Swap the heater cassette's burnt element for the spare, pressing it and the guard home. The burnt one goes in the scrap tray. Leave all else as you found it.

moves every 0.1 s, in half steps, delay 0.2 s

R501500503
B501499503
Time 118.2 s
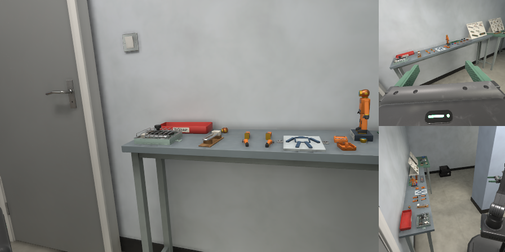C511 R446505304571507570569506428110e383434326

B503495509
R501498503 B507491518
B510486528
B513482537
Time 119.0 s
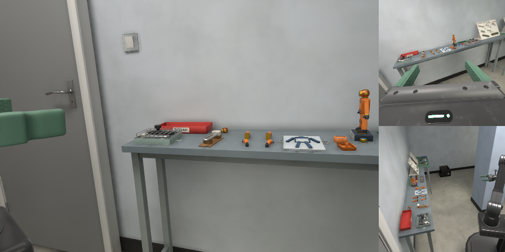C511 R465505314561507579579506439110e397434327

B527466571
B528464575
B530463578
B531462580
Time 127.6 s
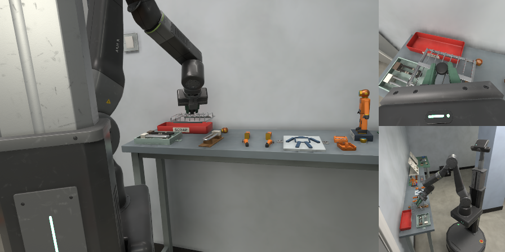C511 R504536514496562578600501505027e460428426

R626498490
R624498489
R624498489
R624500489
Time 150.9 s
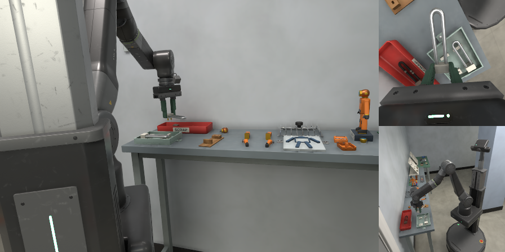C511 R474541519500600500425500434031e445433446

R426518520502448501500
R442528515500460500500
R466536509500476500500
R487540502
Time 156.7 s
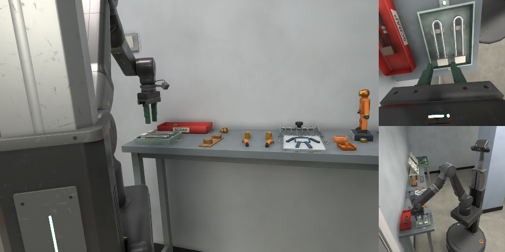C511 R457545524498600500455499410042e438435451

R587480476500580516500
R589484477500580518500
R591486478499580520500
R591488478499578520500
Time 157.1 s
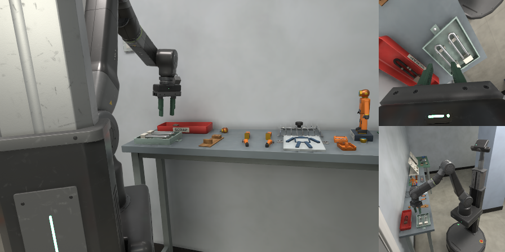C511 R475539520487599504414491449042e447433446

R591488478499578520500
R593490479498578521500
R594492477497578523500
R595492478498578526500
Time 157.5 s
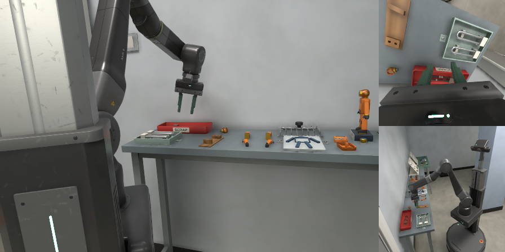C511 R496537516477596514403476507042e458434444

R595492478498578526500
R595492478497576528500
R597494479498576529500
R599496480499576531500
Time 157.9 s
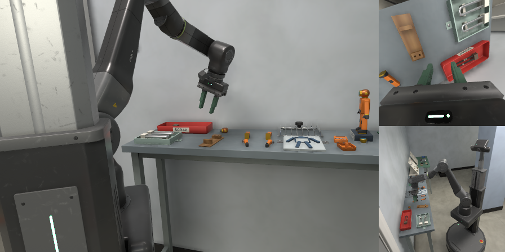C511 R517535511471592528430460559042e470436442

R600496478500574534500
R602494479499574536500
R604494478501574537500
R604496478503572538500
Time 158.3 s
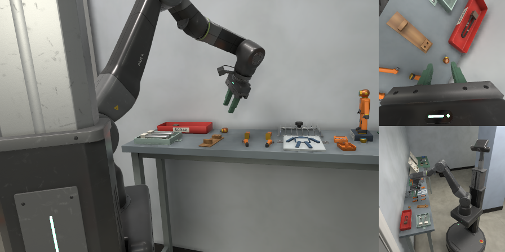C511 R539535507469584544484450585042e483441440

R607498478503570540500
R607500478504570543500
R609502479506570544500
R611502478510568546500
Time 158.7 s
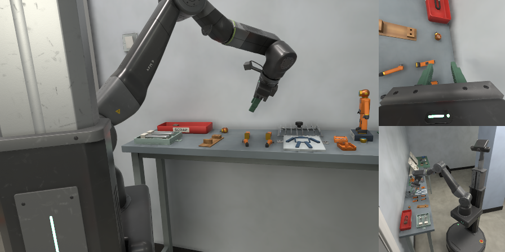C511 R563534503473575561545454576042e498449436

R612504476511566547500
R610508477511562547500
R603508480513558543500
R589514486513548536500
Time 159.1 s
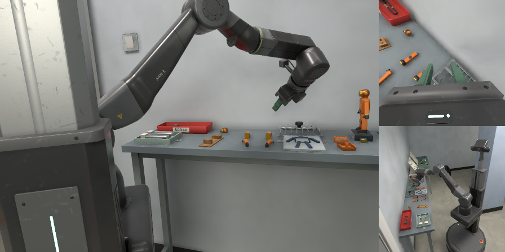C511 R588535498484563576588475539042e512459431

R567520493510538528500
R538528505507524517500
R515528510502510508500
R502518508
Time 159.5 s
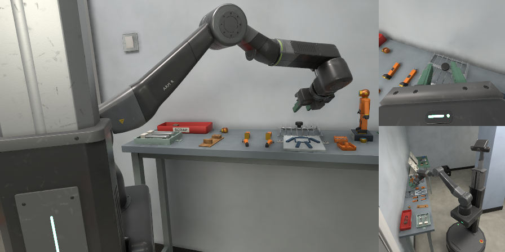C511 R606539495495554584600498507042e522470427

hold
hold
hold
hold
hold
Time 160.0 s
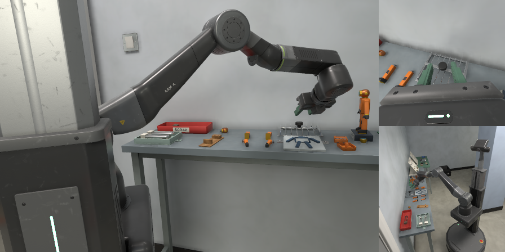C511 R607542497496553585600500505042e524474428

R497498501
R496498503
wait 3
R499514506500502500510
R498532517
R499546527
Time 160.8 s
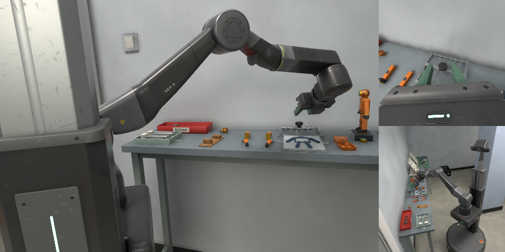C511 R607542497496553585600500505042e524473428

R499546531
R497538530501500498500
R497526523
R496512512
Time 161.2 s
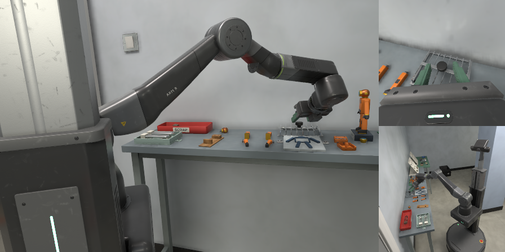C511 R607551502496553585600500504052e526479432

hold
hold
R498498499
R498500499500500500462
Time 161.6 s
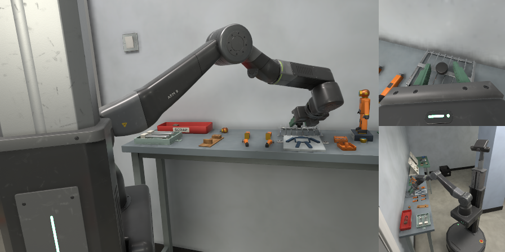C511 R606555505497553585600500504052e527481434

hold
hold
hold
hold
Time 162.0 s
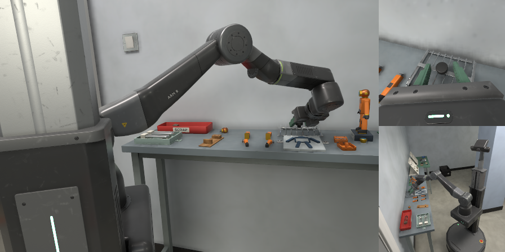C511 R606555505497553585600500504052e527481434

hold
R498494499
R498476499
R496454500
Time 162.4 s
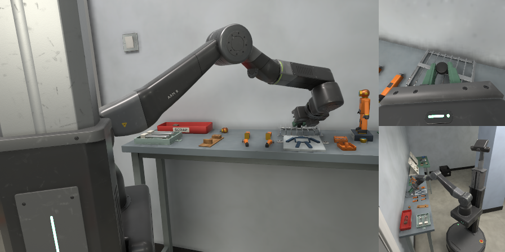C511 R606555505497553585600500504027e527481434

R486430501
R467420503
R425436505
R387462508
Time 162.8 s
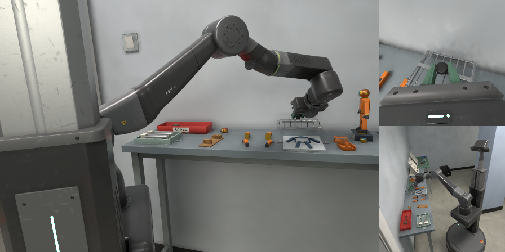C511 R605544506497553585600500504027e524476433

R370476510
R368482509
R368486509
R366490510
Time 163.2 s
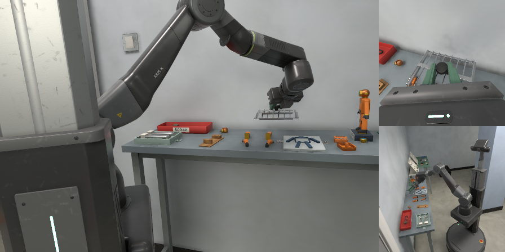C511 R581536507497553585600499504027e509456432

R366492510
R368492509
R368494509
R367496511
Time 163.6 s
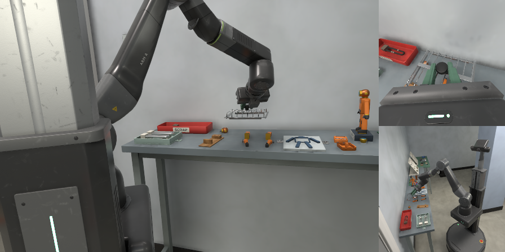C511 R552535510497553585600499504027e491442430

R366498510
R366500508
R368500509
R368502509
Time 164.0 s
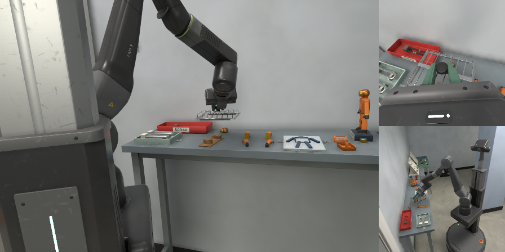C511 R523534512497553585600499504027e475433428

R368506509
R368508509
R368510509
R371514508
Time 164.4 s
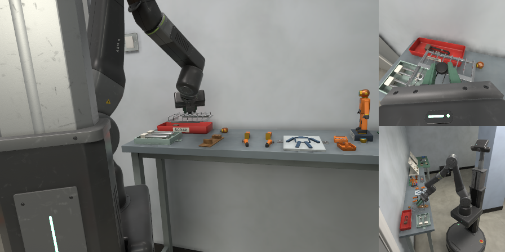C511 R494536514497553585600499504027e460427425

R384522509
R404530506
R444534504
R479534500
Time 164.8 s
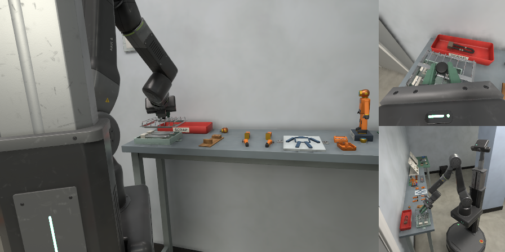C511 R468540516497553585600499504027e451426424

R500520500
R502506501
hold
hold
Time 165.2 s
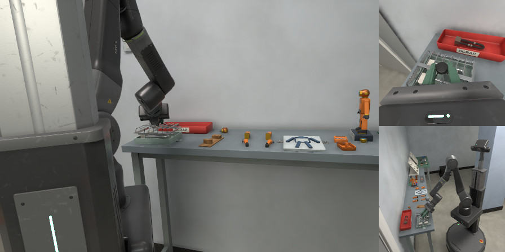C511 R464545516497553585600500504027e454428430

R498504499
R500512500
R500516500
R497514501
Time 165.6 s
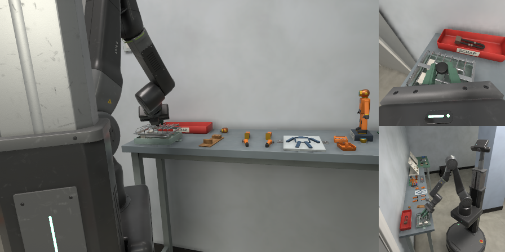C511 R463547516497553585600499504027e454428431

R498512499
R498510499
R499506497
hold
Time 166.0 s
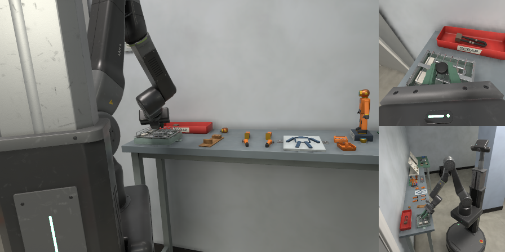C511 R463550516497553585600499504027e457430435

hold
R498504499
R498508499
R500512500
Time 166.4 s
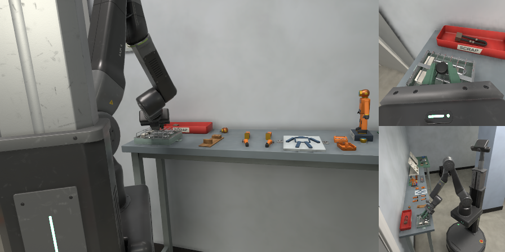C511 R463550516497553585600500504027e458430436

R500518500500500500500
R500520500
R498524499
hold
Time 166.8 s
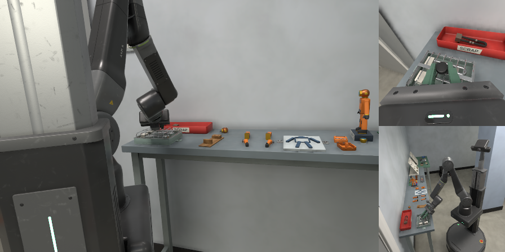C511 R464551516497550586600500504027e459431438

hold
hold
R498514499
R498508499
R498502499
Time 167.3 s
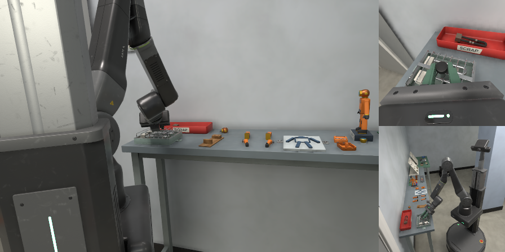C511 R464551516497550587600499504027e460432439

R498498499
R498496499
hold
hold
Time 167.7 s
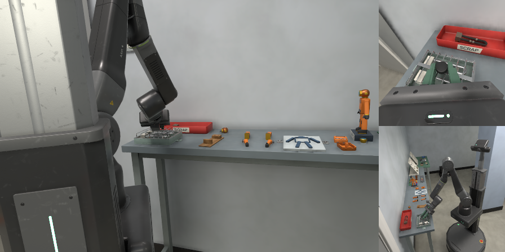C511 R464551516497552585600500504027e459431437

R498496499500500500523
hold
hold
hold
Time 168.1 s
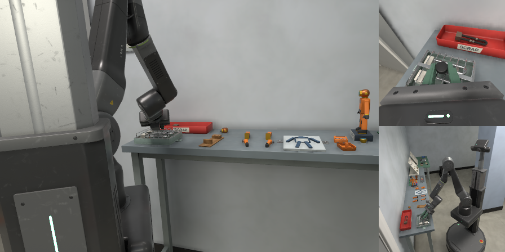C511 R464551516497553585600500504027e458431437

hold
hold
R499494493
R499482481
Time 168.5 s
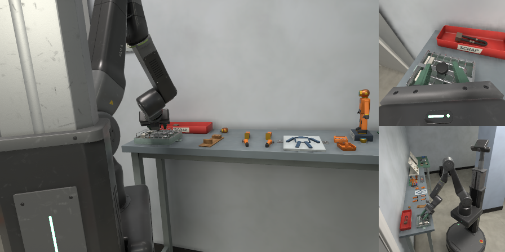C511 R463551516497552585600500504050e458431437

R500464466
R500448453
R500438448
R501434446
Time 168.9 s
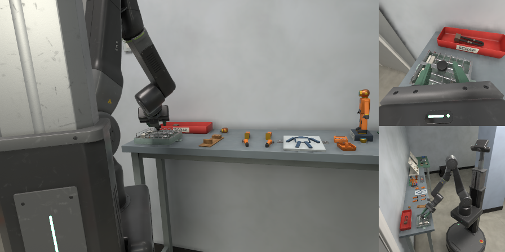C511 R464545511496552585600500504050e455428430

R501442455
R501458469
R500476482
R499490493
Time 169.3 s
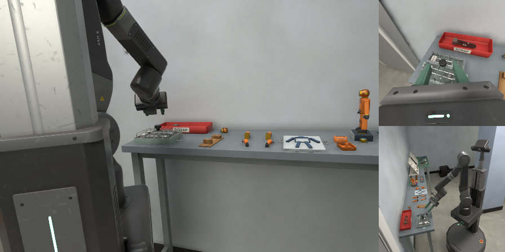C511 R464532501496552585600500504050e442422408

hold
hold
hold
hold
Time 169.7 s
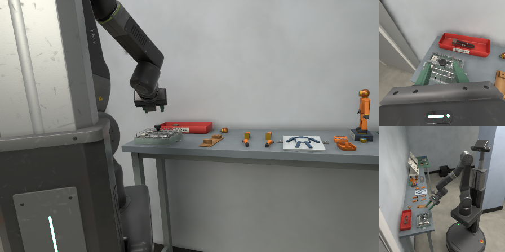C511 R464530499497552585600500504050e439422403

hold
hold
hold
hold
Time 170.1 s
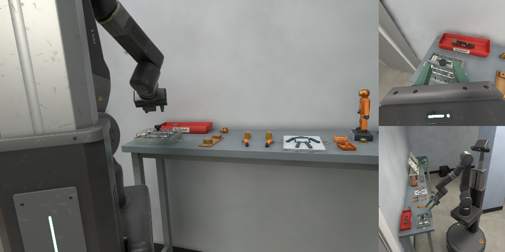C511 R464530499497552585600500504050e439422403

hold
hold
hold
hold
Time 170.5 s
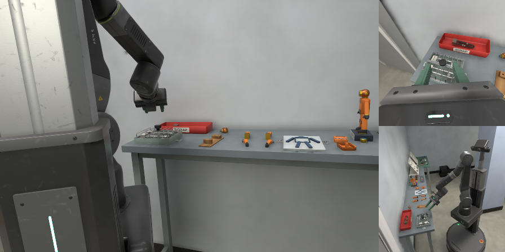C511 R464530499497552585600500504050e439422403

done
